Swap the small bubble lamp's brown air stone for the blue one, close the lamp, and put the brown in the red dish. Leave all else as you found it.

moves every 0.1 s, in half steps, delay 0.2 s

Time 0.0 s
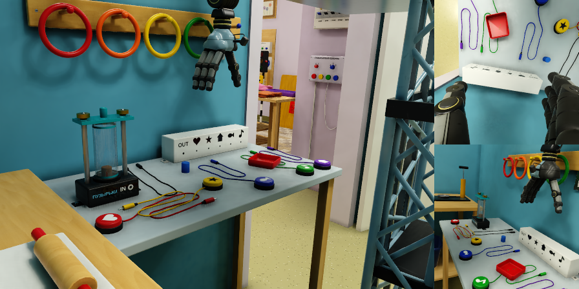C514 R497526563500600500435500424152t500408676i530590678m500590678r470590678e528349532

hold
Ri500503499r500503499
Ri500513494r500513494
Ri500521490r500521490
Ri500528482r500528482
Ri500521485r500521485
Ri500512490r500512490
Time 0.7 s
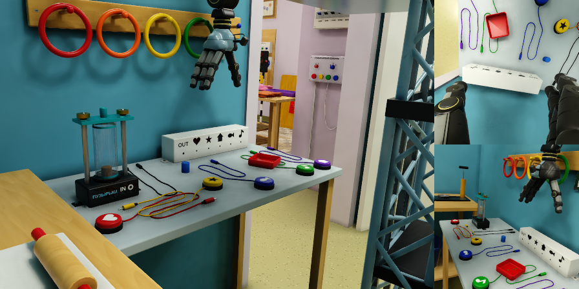C514 R497526563500600500435500424152t500408676i530611668m500590678r470611668e528349532

hold
Ri500508494r500508494
Ri500507494r500507494
R498498492t500504500m500497500
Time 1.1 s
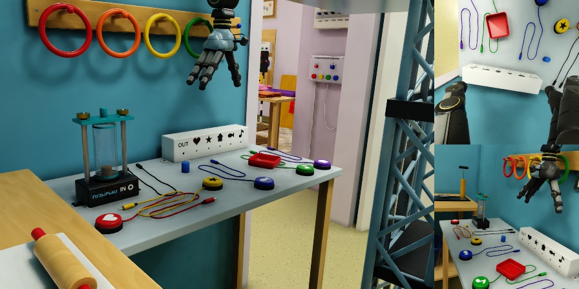C514 R497526563500600500435500424152t500407676i530619662m500590678r470619662e528349532

R494496481t500507500m500493500
R482492458500504500500t500510500m500490500
R469492432498508501500t500511500m500489500
R459492413499516503500t500510499m500490499
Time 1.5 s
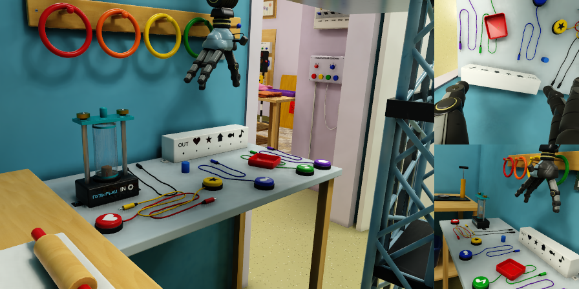C514 R496525558500600500434500425146t500414676i530625657m500583679r470625657e526348530

R454494404497524503500t500508499m500489499
R449494403496532506500t500507499m500490499
R449496407494538506500t500506500m500489500
R450496411494540506500t500507500m500489500
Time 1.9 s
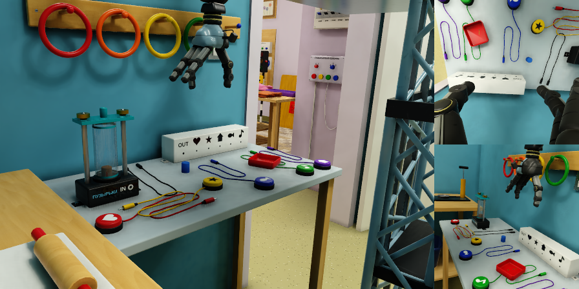C514 R486524539497600498422496437122t500424676i530625657m500570678r470625657e518344520

R450496413494544508500t500507500m500488500
R449496414495546510500t500508500m500488500
R450498418497548509500t500509500m500488500
R447498421497548511500t500509500m500488500
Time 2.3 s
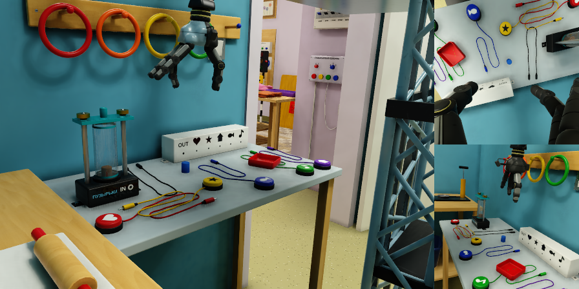C514 R475523521491599497407490465101t500432676i530625657m500556678r470625657e511343511

R447498421497550511500t500509500m500490500
R447496423499550511500t500509500m500495500
R445496423499550511500t500510500m500496500
R443498422502550512500t500510500
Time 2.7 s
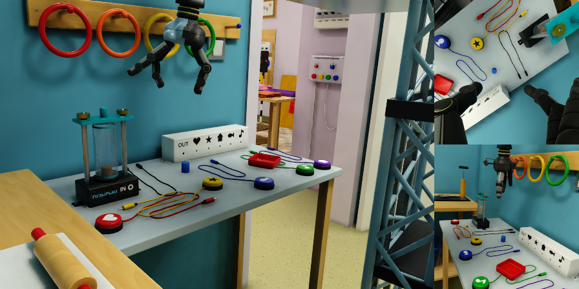C514 R464523504483598501402483501080t500441676i530625657m500545678r470625657e503342500

R442498424502548512500t500509500e457504426
R442498426503546510500t500500499e460504423
R442498431503542510500t500510499i500498502m500482497r500498502e464506428
R442498431505540509500t500502500i500500499m500500501r500500499e465510432
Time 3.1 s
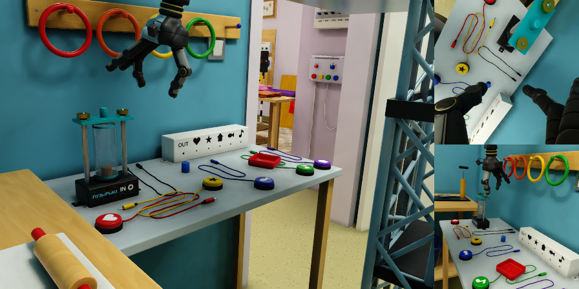C514 R452522489477597509410475535069t500450676i530625657m500543678r470625657e494342484

R440498431504538507500t500505500e470512440
R440498431504534505500m500509501e471516451
R435500429504532505500i500505496m500504500r500505496e470518440
R425500426504530505500i500505496r500505496e467522433
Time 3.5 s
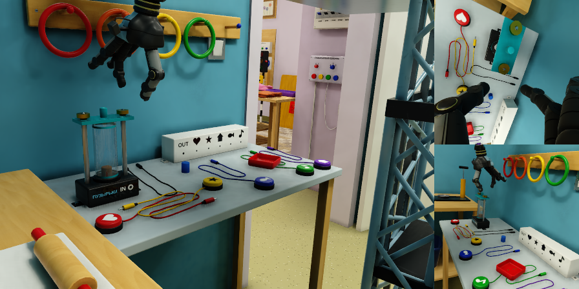C514 R439522474476595518424470558064t500454676i530620661m500541678r470620661e487345471

R423500426504524505500e468526441
R428500433503516503500
R446508452503510501500
R463516470501504502500
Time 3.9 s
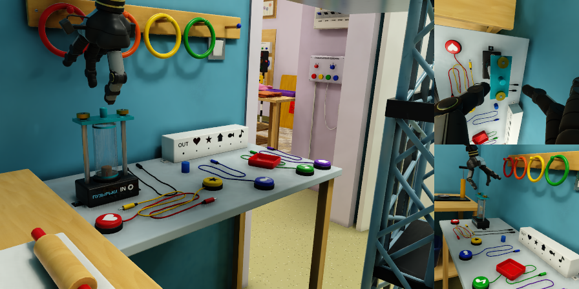C514 R424522459478594525436466570064t500455676i530625657m500542678r470625657e481350460

R482524485
R494526494
R500522500
hold
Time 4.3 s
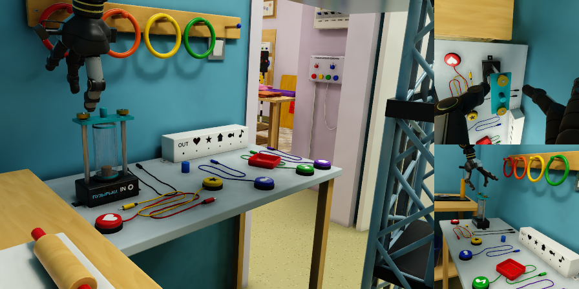C514 R419527455478594526438466571064t500455676i530625657m500542678r470625657e476355457

R501504502
hold
hold
hold
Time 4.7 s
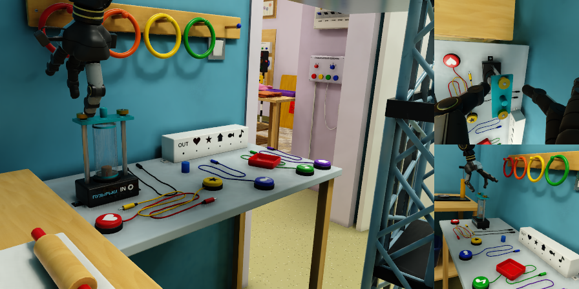C514 R418528455477594526438466571064t500455676i530625657m500542678r470625657e475356457

R509510470
R518524439500498500500
R518534433
R513536449
R509532476
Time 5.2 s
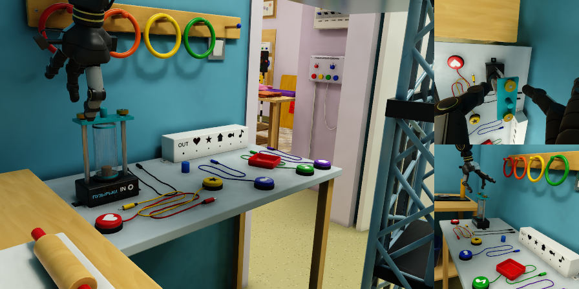C514 R421532447477594525437466570064t500455676i530625657m500542678r470625657e473359451

R509524495
R515514508
R525506517
R530500522
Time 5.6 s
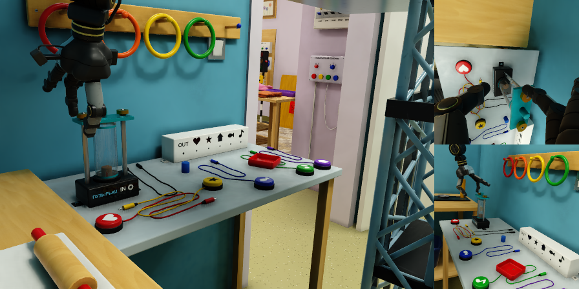C514 R422537443477594526437466570064t500455676i530625657m500542678r470625657e470363448

R533500529e506490504
R526502540m500506501
R511502547m500508501
R491502549m500511501
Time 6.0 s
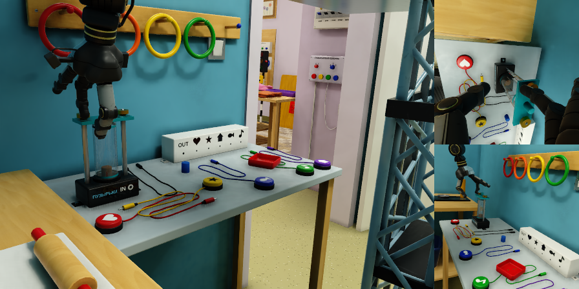C514 R428538446477594525437466569058t500455676i530625657m500536677r470625657e471362449

R469500542m500513502
R459500511m500514502
R462500481m500510501
R474500458m500500501
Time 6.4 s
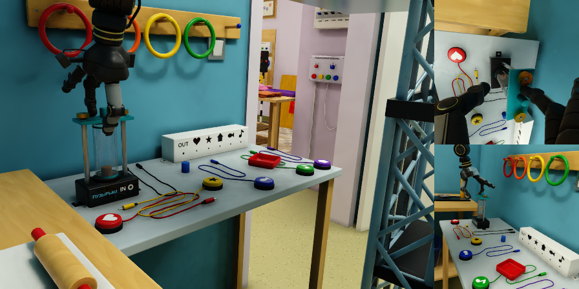C514 R426538455477594525438466570065t500455676i530625657m500543678r470625657e471362453

R485500448m500495499
R507500449m500491499
R528500457m500488498
R542500488m500487499
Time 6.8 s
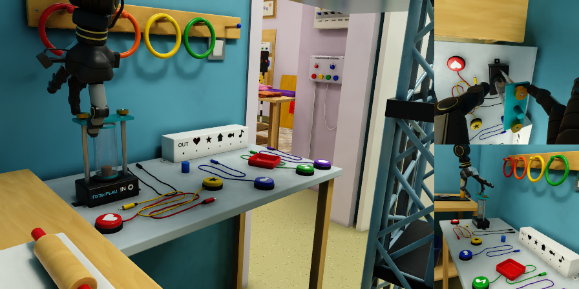C514 R421538447477594525437466570074t500455676i530625657m500552679r470625657e470364448

R545500521m500488499
R530500547m500495500
R512500555m500500501
R490500552m500505501
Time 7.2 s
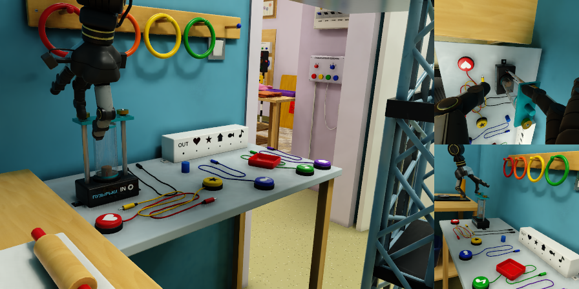C514 R428538445477594525437466570060t500455676i530625657m500538677r470625657e471362448

R472500543m500509502
R460500513m500514502
R459502484m500516502
R466500454m500511501
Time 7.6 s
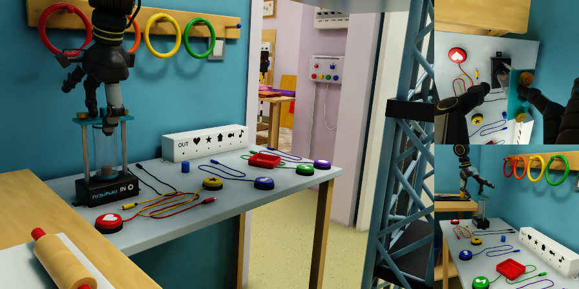C514 R428538454477594526438466570053t500455676i530625657m500531676r470625657e471362452

R483500442m500503500
R507498445m500497500
R528500457m500492500
R540500487m500489499e508490480
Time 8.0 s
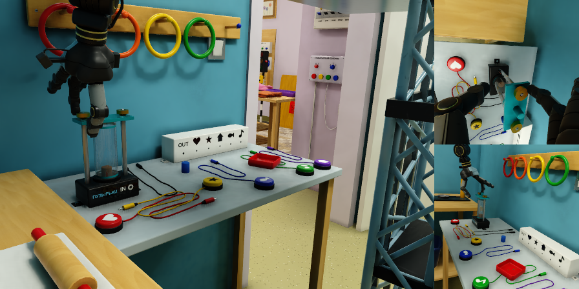C514 R421538447477594526438466570076t500455676i530625657m500554679r470625657e470363447

R544500519m500486499
R538500551m500487499
R522502567m500493500
R490502560m500499501
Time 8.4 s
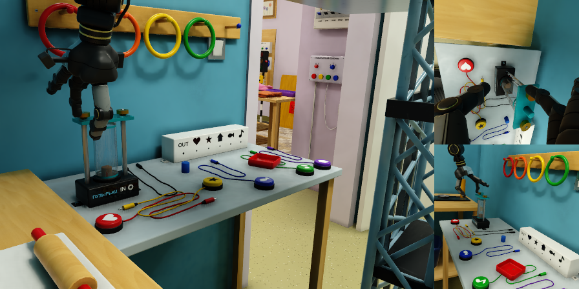C514 R428538444476594526436465568063t500455676i530625657m500541677r470625657e472361446

R470502543m500505502
R461500511m500510502
R460500481m500512502
R468500454m500509501
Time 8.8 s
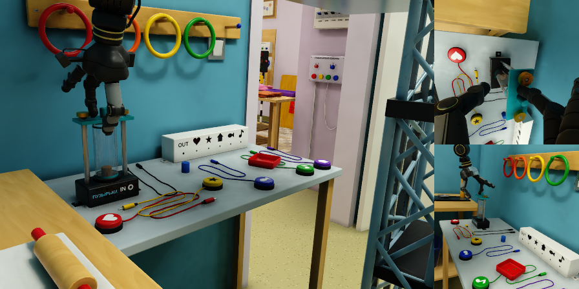C514 R426538455477594526438465570055t500455676i530625657m500533677r470625657e471362450

R483500440m500502500
R507500443
R528498457m500491499
R542498488m500489499
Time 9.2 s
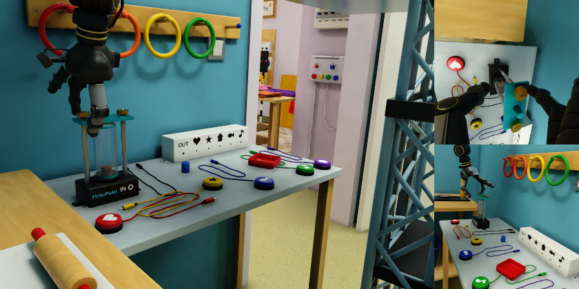C514 R421538447477594525438466570074t500455676i530625657m500552679r470625657e471363446

R545498521m500488499
R533500548m500492499
R512500557m500497500
R490502554m500503501
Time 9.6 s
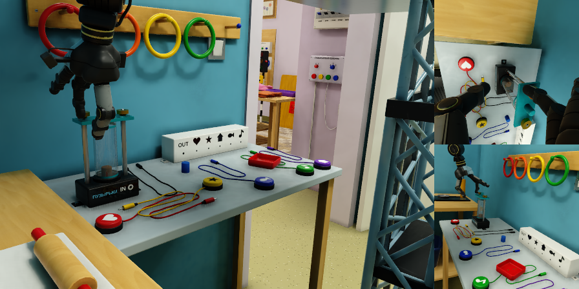C514 R428538445477594525437466569060t500455676i530625657m500539677r470625657e472361445

R471500545m500508502
R455500529m500513503
R450502514m500515503
R466500500m500511501e495508491
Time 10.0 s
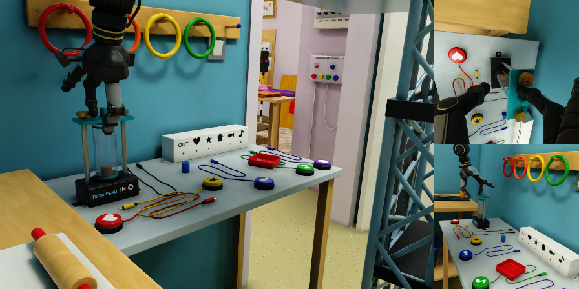C514 R426538455477594526438466570054t500455676i530625657m500533677r470625657e472361450

Rm500503500
Rm500499499
R501500502
Rm500498500
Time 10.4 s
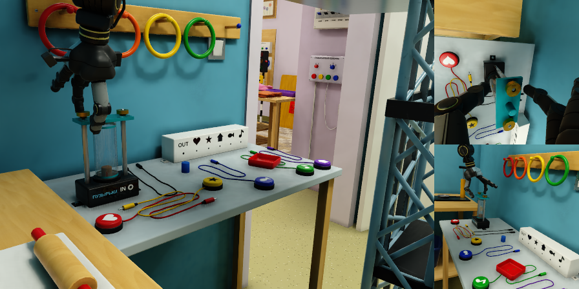C514 R421538456477594525437466570067t500455676i530625657m500545679r470625657e471362449

hold
R506498500
R515498501
R515498493
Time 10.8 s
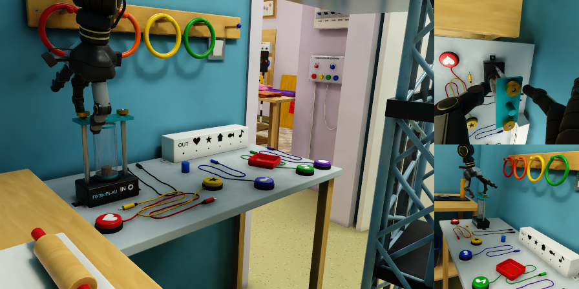C514 R421538456477594525437466570065t500455676i530625657m500543678r470625657e471362449

R503500478
R491500461
R487502447
R498500442m500495499
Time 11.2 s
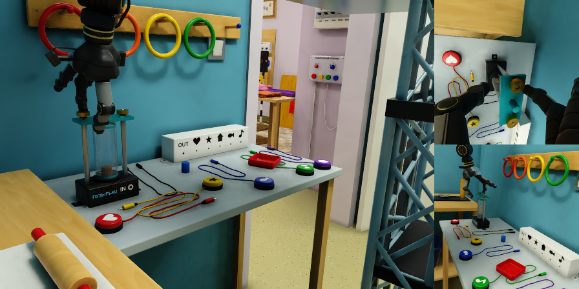C514 R422538453477594526438466570067t500455676i530625657m500545679r470625657e471362447

R519500450m500490499
R537498473m500488498
R546498506m500489498
R537498534m500496499
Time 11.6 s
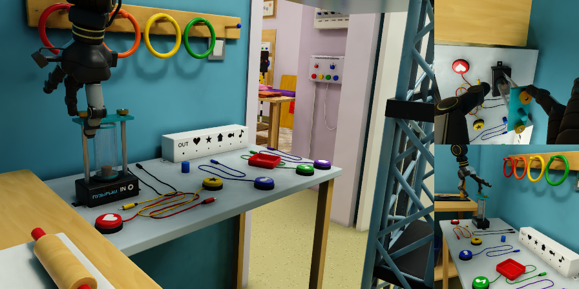C514 R423538443477594525437466570068t500455676i530625657m500546678r470625657e471362442

R518500549m500502501
R498500551
R480502549m500509502
R466502530m500514503
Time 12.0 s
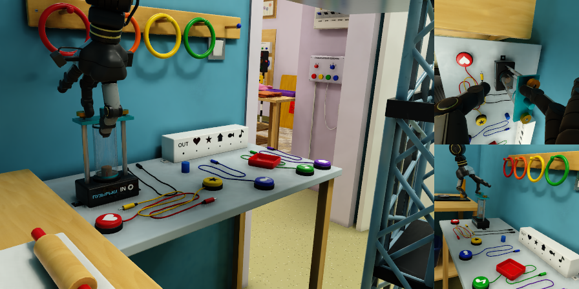C514 R429537449477594525437466570055t500455676i530625657m500533676r470625657e472360445

R456502500m500518503
R460502467m500516502
R474500445e496510468
R494500443e499504465
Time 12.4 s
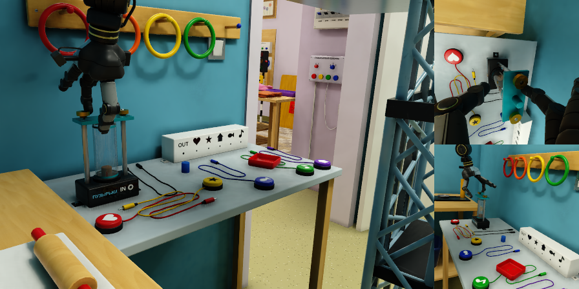C514 R423538453477594525438466570068t500455676i530625657m500547679r470625657e471362446

R517500450m500496500e503498465
R536500474m500492499
R544498505m500489499
R537498536m500490499
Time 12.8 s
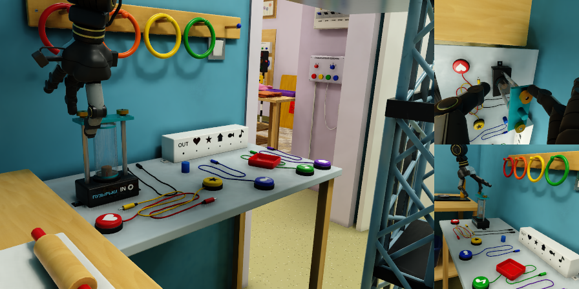C514 R423538443477594525437466570075t500455676i530625657m500553679r470625657e472362439

R522502556m500496500
R500502557m500500501
R479502551m500506502
R466502537497502497500m500511502
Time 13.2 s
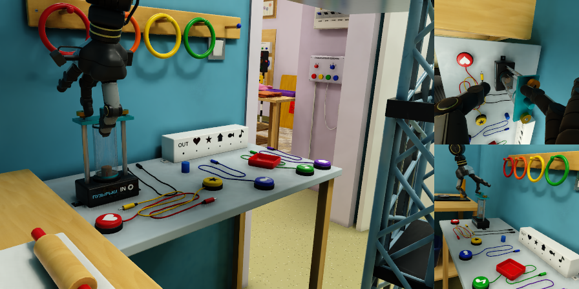C514 R430537449477594526437465570055t500455676i530625657m500534676r470625657e473360443

R463498516493500492500m500511502e497504537
R468494504488500489500m500507501e498502570
R476490504488500489500m500502500e500502584
R487494504m500499499
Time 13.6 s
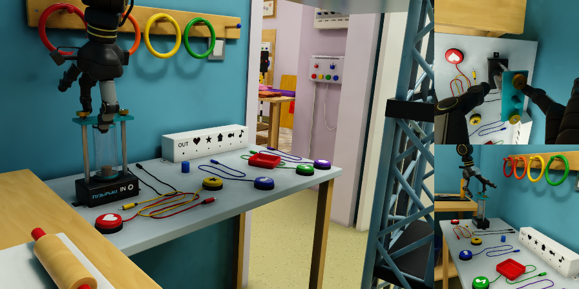C514 R423537455480595523437470571065t500455676i530625657m500543678r470625657e472361452

Rm500498499
hold
Rm500499500
R499500504498500501500
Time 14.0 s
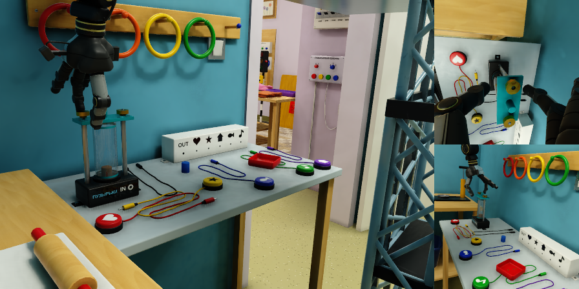C514 R421536455484597519435475572065t500455676i530625657m500543678r470625657e472361458

hold
R496498499494508496500t500504500m500496500
R492494501489520491500t500507500m500493500
R489492504484530489500t500511500m500490500
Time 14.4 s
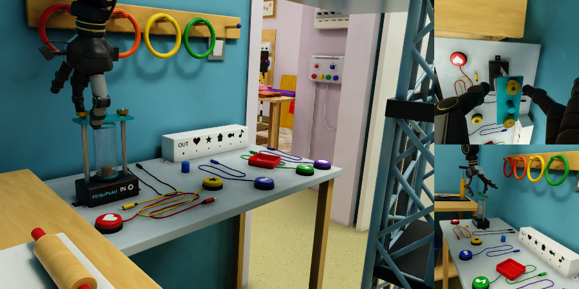C514 R421536455484597518436476573065t500455676i530625657m500543678r470625657e472361458

R489490506481538487500t500512500m500489500
R489490506479548488500t500512500m500488500
R490494509480550492500t500512500m500488500
R493498511486544496500t500512500m500492500e504512539
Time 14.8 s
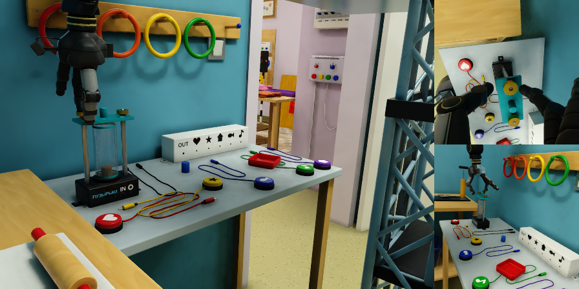C514 R419534455495599509454490588044t500465676i530625657m500532678r470625657e474366480

R496500506t500501500i500499500m500499500r500499500
R497498499497494499500t500504499i500498502m500492498r500498502
R500500500500458500500t500508497i500493506m500484494r500493506
R501500504500426500500t500514495i500493506m500476491r500493506e507516540
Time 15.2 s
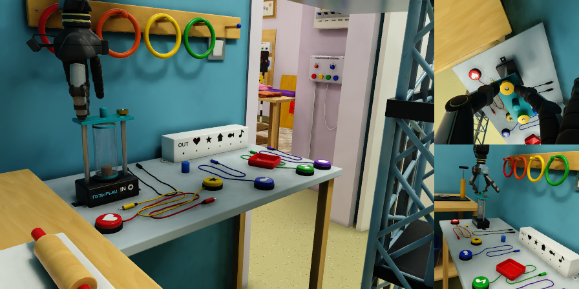C514 R417534457500600502476498597028t500474676i530624657m500525678r470624657e474368486

R502500499500406500500i500493506m500480492r500493506
R502500499499402498500t500514496i500492506m500480493r500492506e509524552
R500500500499404498500t500513496i500492506r500492506
R502500499500406500500i500492506r500492506e509524547
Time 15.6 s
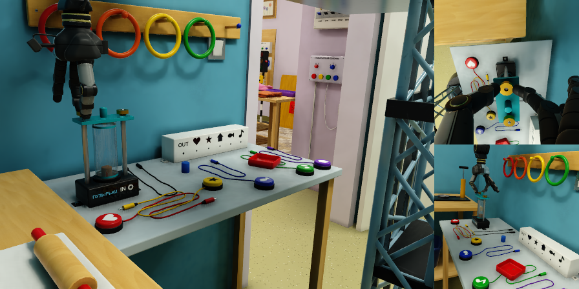C514 R417534457499600502429498570022t500476675i530618663m500521677r470618663e476372496

R502498499498408501500i500492505r500492505e511524545
R500498500497414499500i500493505r500493505
R501494502499440498500
R500488500500466500500i500496502r500496502
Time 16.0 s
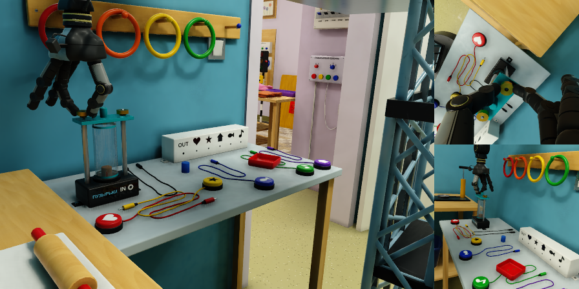C514 R417533457499600500400499510022t500476675i530608670m500522677r470608670e478377505

R501480497500486500500i500501499r500501499
R502480499500496500500
R501486502i500499500r500499500
hold
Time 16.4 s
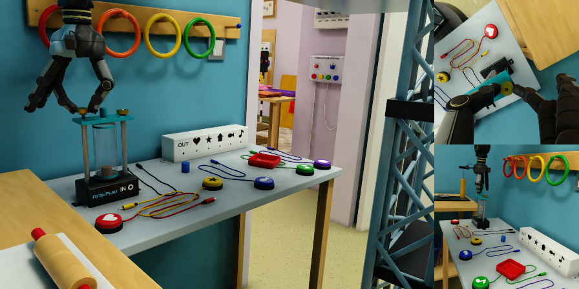C514 R418530457499600500401499486022t500476675i530604672m500521677r470604672e480376508

Ri500496502r500496502
R500500500i500495502r500495502
R502498499
R505492496i500495502r500495502
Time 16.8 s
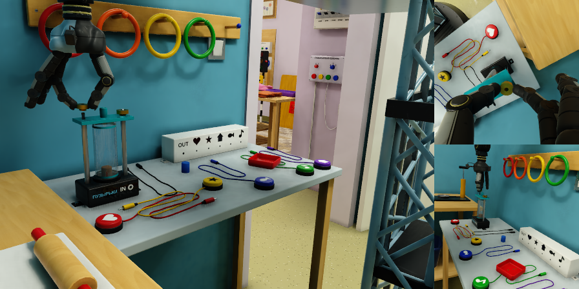C514 R417529457499600500401499486022t500476675i530602673m500521677r470602673e480376508

R513488487500498500500i500495502r500495502
R530492469500494500500e499478479
R549500450500488500500e496474468
R563510435500476500500
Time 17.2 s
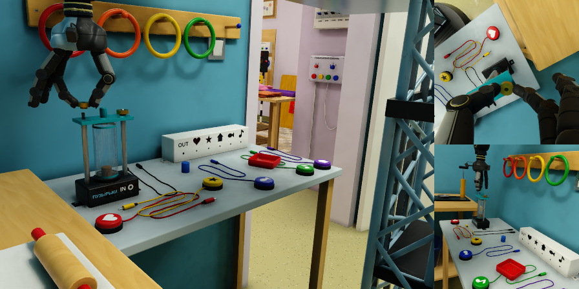C514 R420528454499600500401499485022t500476675i530595676m500521677r470595676e480374506

R567518430500464500500
R568526431500456500500
R565530435499452498500
R562534438499448498500e474518464
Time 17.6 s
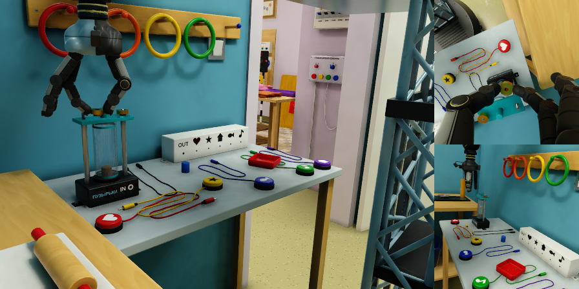C514 R434531440498600500407498462022t500476675i530595676m500521677r470595676e477372499

R557538443499446498500e472518461
R554542447500446500500e470526461
R551548450500446500500e467536464
R545556456500444500500e465546463
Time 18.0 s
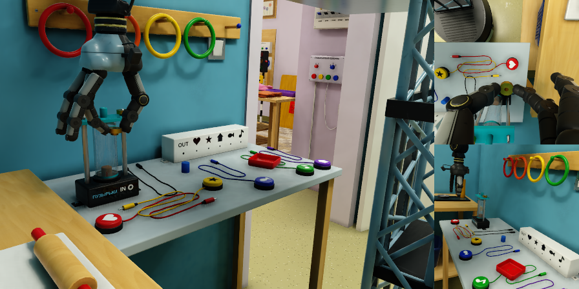C514 R446540427499600499429499430022t500476675i530595676m500521677r470595676e471376491

R538566462499444498500e464552461
R529576472499448498500e464566468
R517586482500450500500
R505594496498454501500
